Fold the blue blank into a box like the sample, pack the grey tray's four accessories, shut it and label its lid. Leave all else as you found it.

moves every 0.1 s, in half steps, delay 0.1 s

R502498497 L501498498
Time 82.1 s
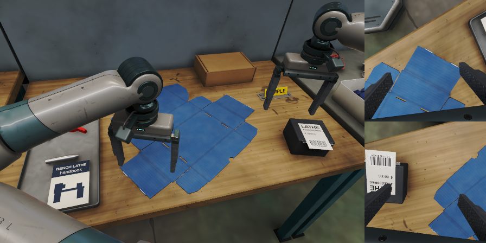C543 R591615390500600500400500509128e663559347 L487631343500600500400500509128e420577293

R502492497 L501492498
R501480498e496484502 L501478498e500482503
R501460498e496464502 L501460498e500462503
R501442498e496446502 L502442497e500444503
R502430497e497438500 L502430497e502436504
R502428497e496436499 L502426497e502436504
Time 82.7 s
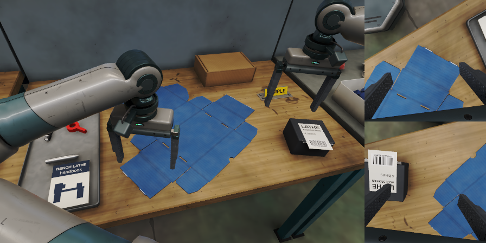C543 R591609390500600500400500509128e663552347 L487626343500600500400500509128e420570293

R502434497e496442499 L501432498e502442504
R501448498e496452502 L501448498e500450503
R501466498e498466503 L501466498e500460503
hold
hold
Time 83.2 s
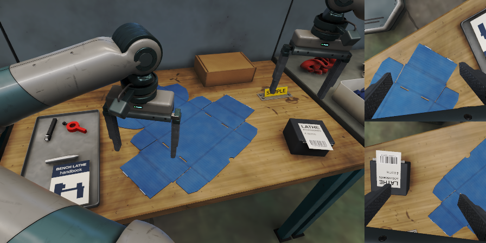C543 R591598390500600500400500509128e663543347 L487615343500600500400500509128e420560293

hold
hold
hold
B501499507
B504497519
B507495534
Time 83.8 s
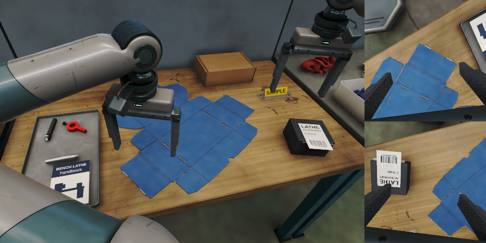C543 R589598391500600500400500508128e661543350 L486615342500600500400500508128e419560290

B510494547
B512493559
B514491567
L502498497 B515490573
B516490576
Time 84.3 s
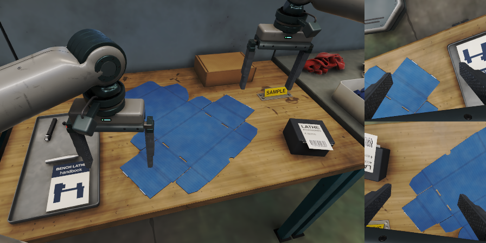C543 R562598395500600500401500488128e639543371 L470615328500600500401500488128e415560260

B516491576
B515491572
B513492564
B511493555
B509494543
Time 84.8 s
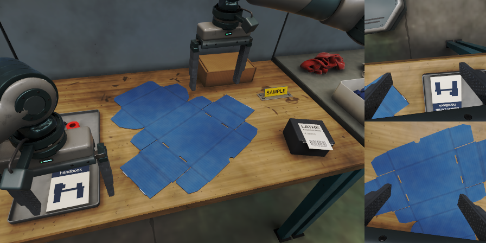C543 R526598393501600500407500463128e608543388 L454615304500600500407500463128e418560226

B506496529
B503498514
hold
hold
R514506511500470500460 L514502518500522500460
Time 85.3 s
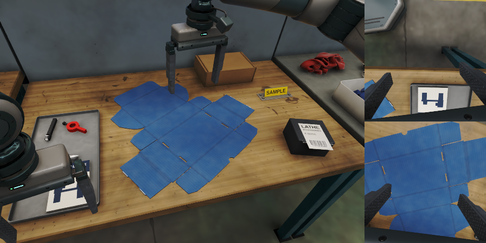C543 R516598391500600500410500457128e600543391 L451615297500600500410500456128e420560219

R526518522500440500460 L527506537500546500460
R540530537500404500460 L544512565500576500460
R548538546499380502460e545540520 L557516584500598500460
R555542550499364502460e545540520 L565518597502612501460
R557542554500356500460e549538518 L567520601502618501460
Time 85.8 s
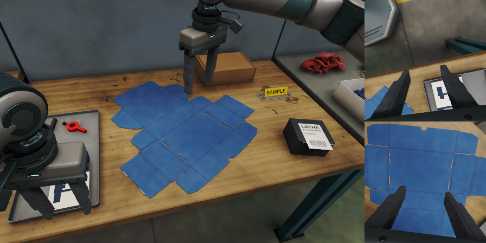C543 R522602396500600500441500419048e607548394 L457617307500600500400500494035e418559235

R558544553500354500460e550540517 L567520601503620500467
R556542551500354500460e547538514 L570520601501622498500
R556544551500356500488e548538513 L568520600501620498500
R555542553500356500500e544532510 L568520600502620501500
R555542553502358501500 L567518599502618501500
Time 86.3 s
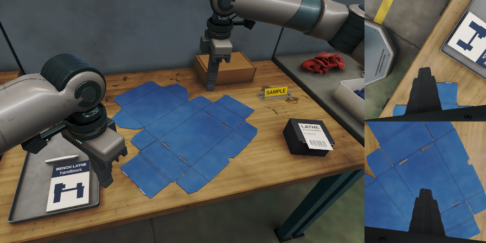C543 R532611407500600499533499405000e617555397 L470621326501600499427501568000e420560261

R556542551502358501500 L567520599502618501500e533506624
R555540550502360501500 L567518599503616500500
R555540550500360500500 L567518599503616500500
R555542550500360500500 L565520597503616500500
R555544550500360500500e536530504 L564522595500616500500
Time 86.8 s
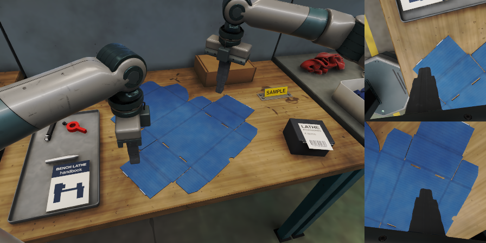C543 R542619417500600500595500470000e626561399 L482625346500600499496501600000e428562284

R555550550500362500500e538530503 L561530592500610500500
R553556549502364501500e533528502 L558540587502604501500
R548568543502378501500e532534501 L548554570503584500500
R538578536500400500500 L534564548503560500500
R525576523500430500500 L520562527503536500500
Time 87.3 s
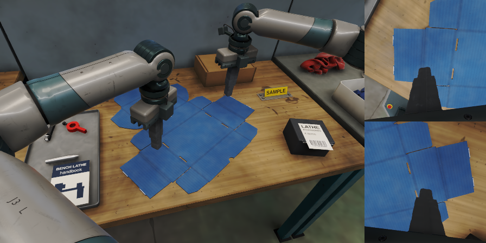C543 R552630426500600500584500555000e633567399 L493633362500600499560501580000e437567300

R514570511500460500500 L509556512
R506550502 L503538502
R503528500 L500522500
L501508498
hold
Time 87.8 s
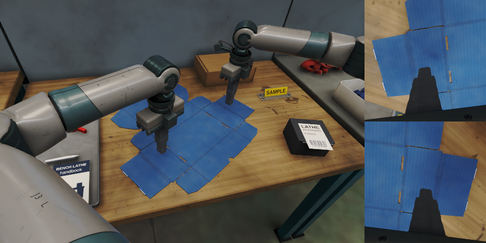C543 R555642429500600500568500573000e634572399 L495642365500600500568500573000e438571302

hold
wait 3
R500494497 L501496496
hold
hold
hold
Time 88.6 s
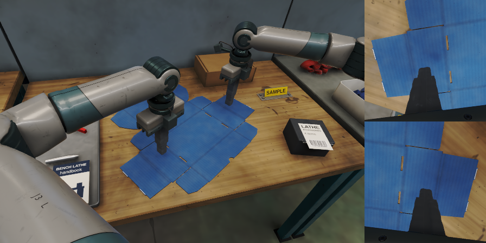C543 R555642428500600500569500573000e634572399 L495641365500600500568500573000e438571301

hold
R498520499 L498520499
R497542498 L498542499
R496562499500498500500 L498562499
R496568499 L499568502e504536501
R497560500502498501500 L500560500e504532501
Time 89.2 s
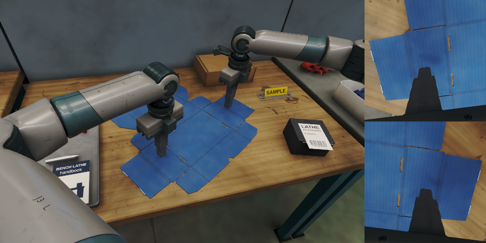C543 R554648429500600499568500573000e633576398 L494648365500600500568500573000e438576301

R500546497 L500546500500500500500e506522505
R501528498
L500514497
R505504494500502500500 L498504499500502500500
R508502489500506500500 L497504498500504500500
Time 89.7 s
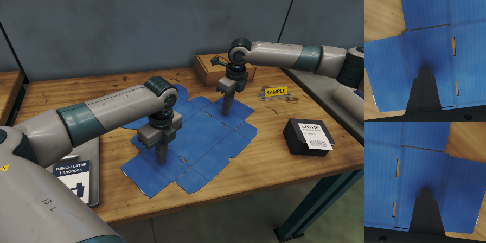C543 R554655429500600500568500574000e633579398 L494655365500600500568500573000e439578301

R514502478500510500500 L491504498500510500500
R520502465500514500500 L487504498500514500500
R526502452498520499500 L481504499500520500500
R531502441498524499500e536502499 L477504498500524500500
R533504435498528499500e541500498 L473504500500528500500
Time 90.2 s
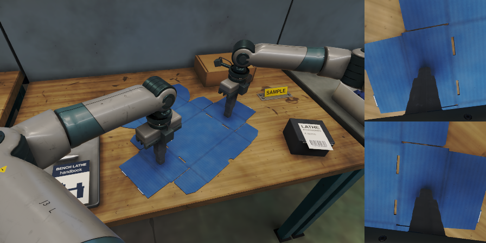C543 R556655424500600501574500568000e638580398 L493655365500600500574500567000e438578300

R535502429498528499500 L473504500500528500500
R533502428498530499500 L473504503500530500500
R531502431498528499500 L476504505500528500500
R525502442500526500500 L480504510500526500500
R522502454498522499500 L481504516499522502500
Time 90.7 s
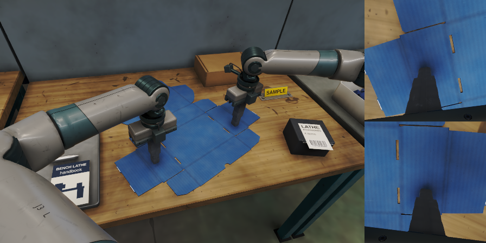C543 R562655411500600501585500553000e647580397 L488655366501600500585500552000e437577299

R515502469498518499500 L485504517499518502500
R511504478498512499500 L489504514500514500500
hold
R503502492 L496502505
R501496496 L499496502
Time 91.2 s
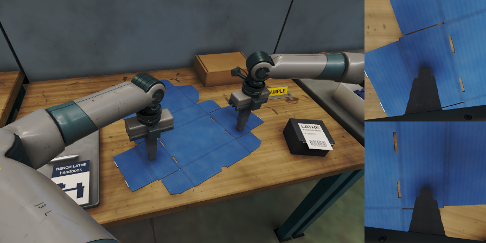C543 R565655406500600501590500544000e649580397 L486655368501600499590500544000e437577300

R501484498 L502486501
R498464509 L509464504
R498442526 L527442510502500497500
R495440564 L566440529507500490500
R493452601 L600452546510500483500e534494548
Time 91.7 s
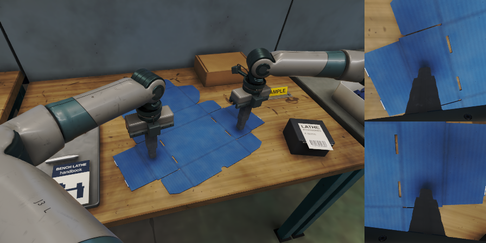C543 R565650408500600500590500544000e649577397 L488650370501600500590499543000e438574301

R490468619 L617470554510500480500e543502556
R489480616 L614482554510500480500
R492488596 L592488543507500483500
R494490572 L572490531507500488500
R497492545 L544492518504500491500
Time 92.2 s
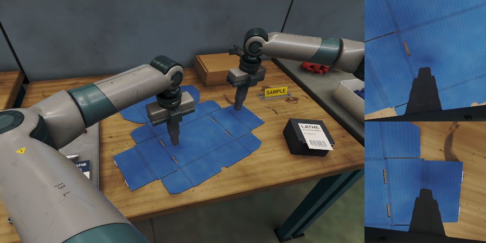C543 R563645429500600499590500544000e642574398 L508645379513599505589486543000e445575310

hold
L510498503
L503498500
hold
hold
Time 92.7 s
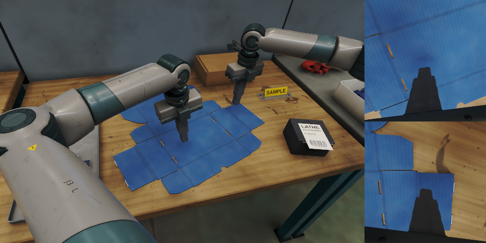C543 R563644433500600500590500544000e641574398 L512644381516598507589483543000e446576311

R501498498500502500500 B500499502
B502491509
B506476521
B510461534
B513452541
B513452542
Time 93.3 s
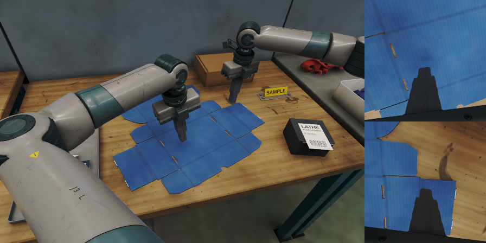C543 R558644438500600500587500550000e638574412 L511644382516598508585482549000e452576308

B511459536
B506473524
hold
hold
R498494493
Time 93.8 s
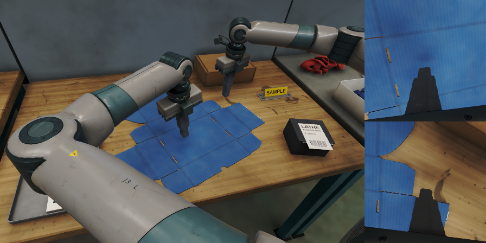C543 R554644446500600500582500557000e636574423 L512644386515599509581483556000e458576306

hold
hold
hold
hold
hold
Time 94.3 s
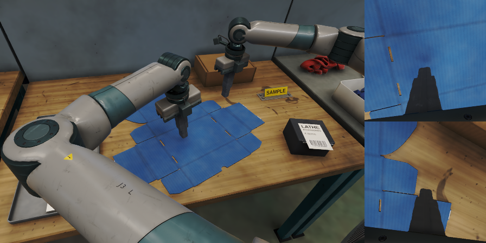C543 R554644445500600500582500557000e636574423 L512644385515598509581483556000e458576306

L500498497
hold
hold
R500516497 L501518496
R499534494 L499538494
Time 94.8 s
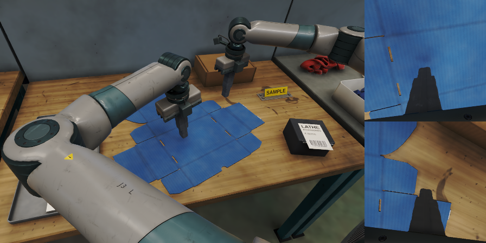C543 R553644445500600500582500557000e636574423 L511644385515598509581483556000e458576306

R498552493 L498556493
R498556493 L498560493
R499552494 L498552496502500501500
R499540494 L500540497
R496524492 L501524498
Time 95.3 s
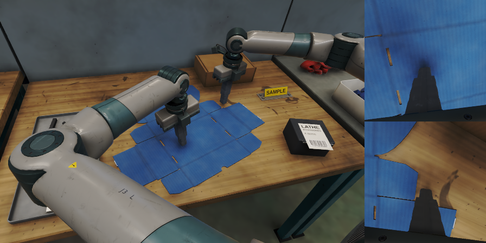C543 R553654444501600500582500557000e635580422 L511654385515598509581483556000e458582305

R490512490
R487504491 L501514498
R486500489499500502500
R487494491491500513500
R489484492481500526500
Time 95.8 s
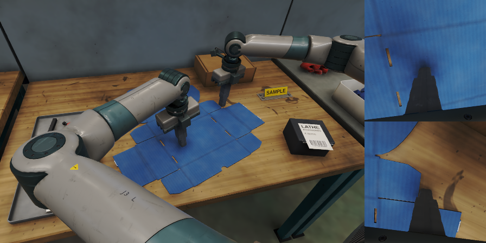C543 R551655443499600499582501557000e634581422 L511655385514599510581483556000e458582305

R490474493469500542500
R487464491463500554500
R481456486460500558500e577532497
R471452479463500554500
R453450466471500543500
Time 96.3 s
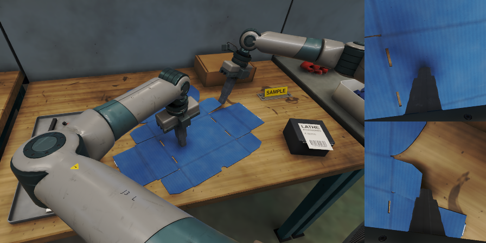C543 R550650442469593478576538552000e648586422 L511655385514599510581483556000e458582305

R432454450480500530500
R411468435492498514500
R402486431500500500500
R409502435509500487500e407486498
R419520441515500479500
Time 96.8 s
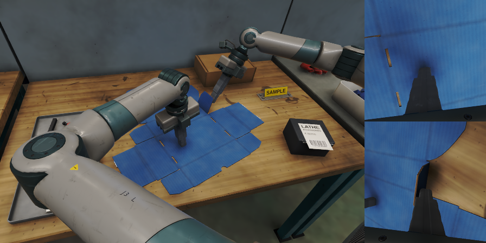C543 R535644431461588472572548550000e641588421 L511655385514599510581483556000e458582305

R436538453518500476500
R453546466515500479500
R471544479512500484500
R489530492509500487500
R512494507508500489500
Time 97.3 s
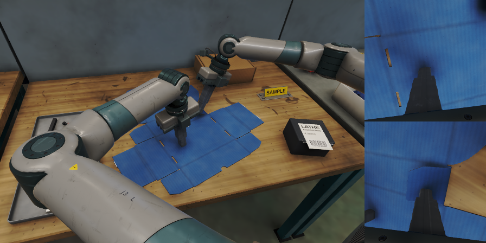C543 R526652425473594481578533554000e627586420 L511655385514599510581483556000e458582305

R538456523508500489500
R570422534509500487500
R597408534511500486500e559434518
R623426511512500484500e586438518
R645460485511500481500e607456514
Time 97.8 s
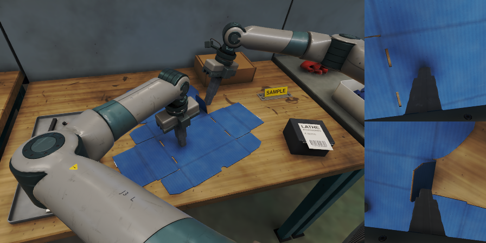C543 R541639429482598488580521556000e635577423 L511655385514599510581483556000e458582305

R655494458511500481500
R657514442511500481500
R648528420510500483500
R634536405510500483500
R617544398507500483500
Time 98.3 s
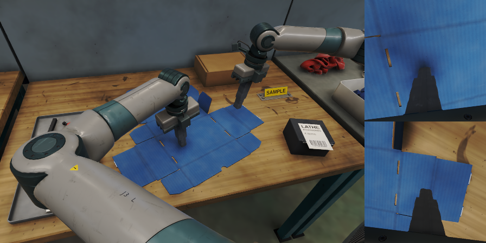C543 R567642419492600496582509556000e657575423 L511655385514599510581483556000e458583305

R598544401506500485500
R566534427
R538520456502500494500
hold
hold
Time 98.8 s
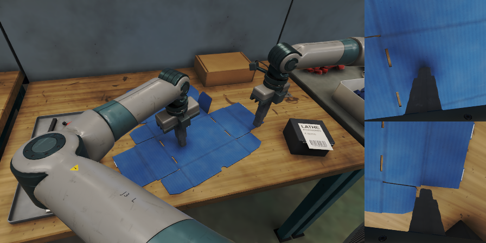C543 R579648406498600499582502557000e664577422 L511655385514599510581483556000e458583305

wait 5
R498500499
hold
hold
R508520489501500498500
R517538480502500497500
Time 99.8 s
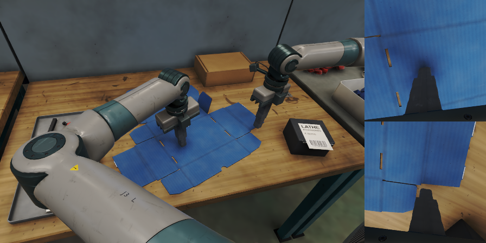C543 R580648405499600499582502557000e664578422 L511655385514599510581483556000e458583305

R518548479e502518497
R511544486
R500530490
R490516490
R486506489
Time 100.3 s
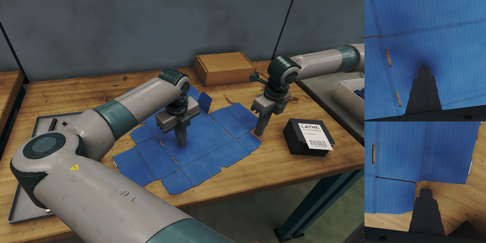C543 R581655402500600500582500557000e663581421 L511655385514599510581483556000e458582305

R484502488499500502500
R487496491491500513500
R489486492481500526500
R493476492469500542500
R490466490463500554500
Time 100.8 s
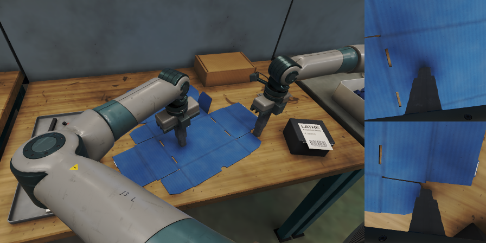C543 R580654401491599493582512556000e669582420 L511655385514599510581483556000e458582305

R482458487461500556500
R473452483465500554500
R453450470471500543500
R432452457480500530500 L504514498
R411466442491500516500e441508519
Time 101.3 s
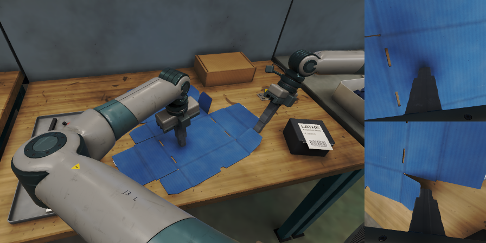C543 R575646397460588472572548550000e686583414 L511655385513599510581484556000e458582305

R403486433500500500500
R409504435509500487500
R418522440515500479500
R436538453518500476500
R452546464515500479500 L504512498
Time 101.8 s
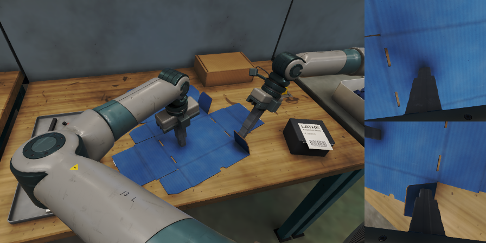C543 R557648385468592477576539552000e663585421 L511655385514599510581483556000e458582305

R471544479513500482500 L504502498
R487532491509504487500 L504488495
R512496507502516487500 L497464483499500502500
R532456524495534484500 L487440463498500503500
R548414540487558481500 L473426433495500506500
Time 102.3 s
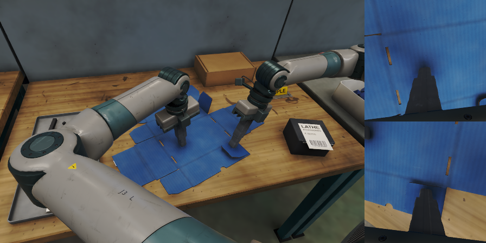C543 R556651385476595482582530548000e653585422 L510651383513599509581484556000e457580304

R542390551483574475500 L462430403493500510500e459450438
R497388555481586471500 L451450377492500511500e453454418
R446408552483590470500 L445468365492500511500
R403454538483590470500e376462506 L446484364490500510500
R383500523486586472500e360484499 L448494368490500510500
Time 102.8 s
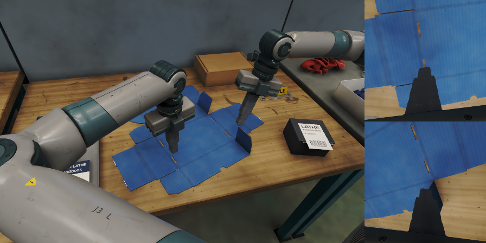C543 R554633395483597482598517495000e648574424 L501642362506600505582492557000e448572289

R390536508489574475500 L457504384491500508500
R406554500493564480500 L466516401491500508500
R425554497495550484500 L476526425
R444548496497538488500 L485532447495500506500
R464530498499524494500 L491524468
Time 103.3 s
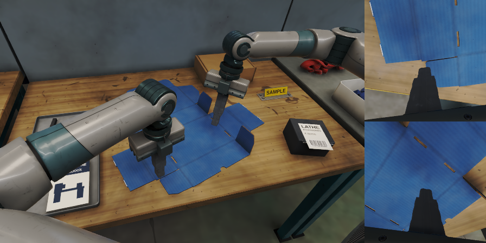C543 R536641396490598481589501455000e627576422 L494645344501600501582498557000e444572275

L497514483
L500506493
hold
hold
R501500498500500500500
hold
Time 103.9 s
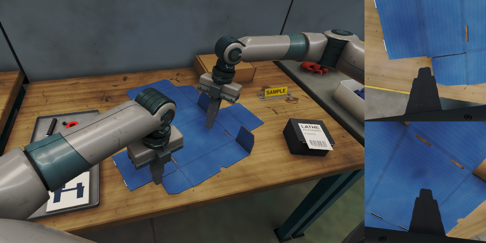C543 R533643396489598482586500450000e624577421 L493647342500600500582500557000e443573274

hold
L503498500
L504498501
hold
hold
hold
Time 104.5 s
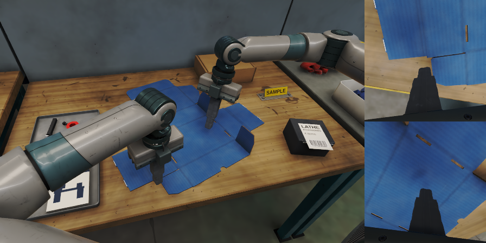C543 R533643396490598482586500450000e624577421 L494647342500600500582500557000e443573274

hold
R501518498500500500540 L501512498
R500538497500502500540 L500528497498502499500
R498558496500502500540 L498540496
R497562498500502500540 L497542498
R497554498500500500530 L497538498
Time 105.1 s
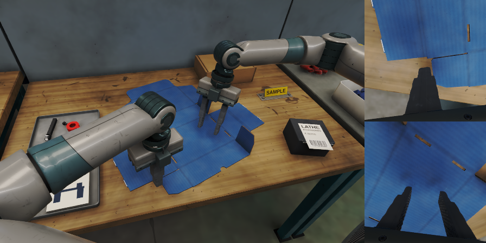C543 R533650396490598482586500449081e624581420 L493652342501600499583500556000e444576274

R500542497 L500530497
R501526498 L504518501
L511508505
L513504509
L514500511501500498500
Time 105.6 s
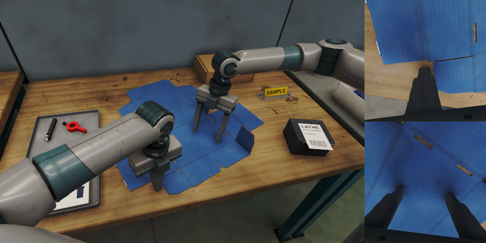C543 R532654396490598482586500449082e623584420 L494655342500600500583500557000e444578274

L513494509509500487500
L512486507517500473500
L511474505529500457500
L514464508537500446500
L519456514541500444500e489514373
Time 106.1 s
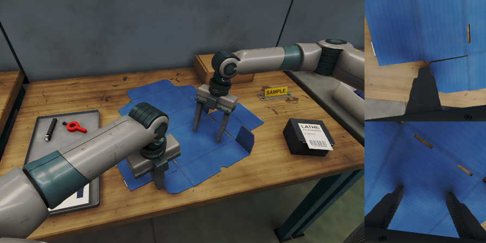C543 R532654396490598482586500449082e623584420 L495654343514599508581484556000e442580262

L527452520539500447500e496514398
L545450533531500458500e499510447
L563452549521500471500e502512501
L585466563512500487500e505508561
L595482567502500501500
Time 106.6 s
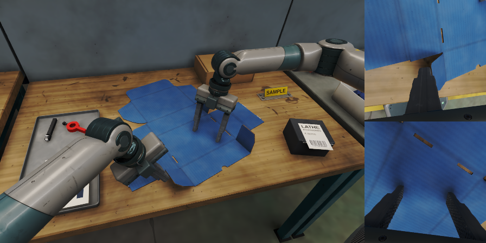C543 R533654396490598483586500449082e623584420 L502646348542587527572450549000e441582253

L593502563492500514500
L585520557486500522500
L567538544483500523500
L548546533485500521500
L530544520488500516500
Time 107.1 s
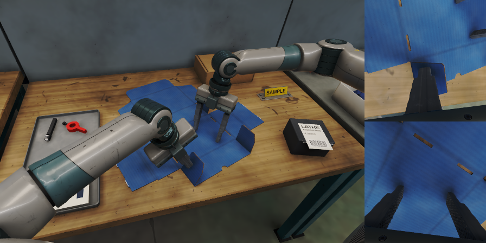C543 R533654396490598482586500449082e623583420 L518648359533592522576460552000e446583278

L514530508491500516500
L493492482491500516500
L476452452489500519500
L469430410483500523500
L474430379480500527500
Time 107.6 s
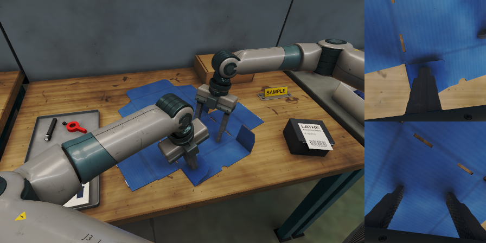C543 R533654396490598482586500449082e623583420 L518649357522596515580473554000e447578283

L497462376477500531500e495444504
L515494395477500531500e510464537
L532522439481500526500
L535534479486500519500
L527528500
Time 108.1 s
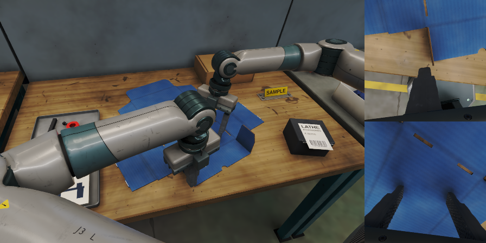C543 R533654396490598483586500449082e623583420 L519644338504600503583495556000e448572289

L516516505
hold
hold
hold
L504500505497498500500
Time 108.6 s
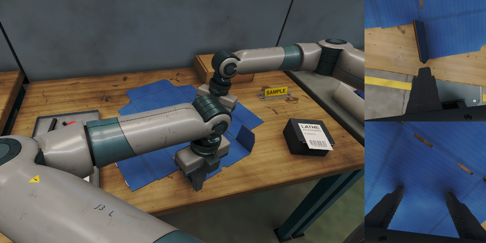C543 R533654396490598482586500449082e623583420 L522647338500600500583500556000e450573293

L503500510497496500500
L501500513
L495498514
L491488516
L487476518
